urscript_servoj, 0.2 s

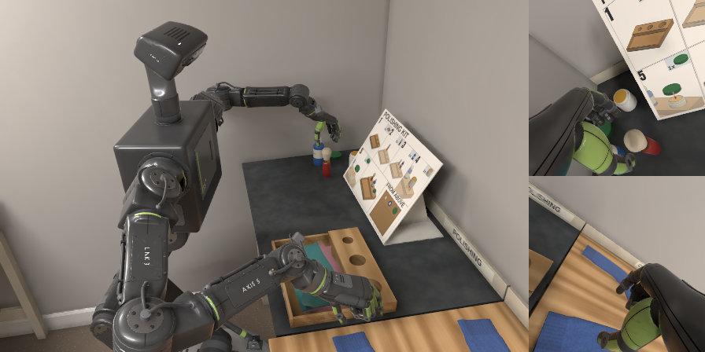R joints 52 75 -68 126 29 -52 63, 474 -283 145, 26 1 -97, 96 9 26, 41, tips 15 8 124, 15 85 125, 7 44 74, -10 40 66, -21 39 59. L joints -33 75 34 109 52 -66 47, 406 539 149, 1 -1 -100, -85 -53 0, 58, tips 15 -10 124, 21 -83 125, 4 -83 126, -12 -84 122, -28 -86 109. Torso joints 439. Base. Camera 396 -945 880, -14 85 -51, 99 12 -7
servoj([0.9159, 1.3122, -1.1842, 2.2059, 0.5019, -0.9105, 1.1060]) # right
rq_move(146) # right
set_thumb([0.015, 0.008, 0.124]) # right
set_index([0.015, 0.085, 0.125]) # right
set_middle([0.007, 0.044, 0.074]) # right
set_ring([-0.010, 0.040, 0.066]) # right
set_little([-0.021, 0.039, 0.059]) # right
servoj([-0.5739, 1.3098, 0.5879, 1.8962, 0.9128, -1.1588, 0.8189]) # left
rq_move(102) # left
set_thumb([0.015, -0.010, 0.124]) # left
set_index([0.021, -0.083, 0.125]) # left
set_middle([0.004, -0.083, 0.126]) # left
set_ring([-0.012, -0.084, 0.122]) # left
set_little([-0.028, -0.086, 0.109]) # left
set_torso([0.439])
set_base([0.000, 0.000, 0.0000])

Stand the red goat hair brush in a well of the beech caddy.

rq_move(145) # right
set_thumb([0.014, 0.008, 0.124]) # right
set_middle([0.007, 0.044, 0.073]) # right
servoj([-0.6072, 1.3188, 0.5477, 1.8879, 0.8844, -1.0958, 0.8596]) # left
rq_move(103) # left
set_middle([0.004, -0.083, 0.125]) # left
set_ring([-0.013, -0.084, 0.122]) # left
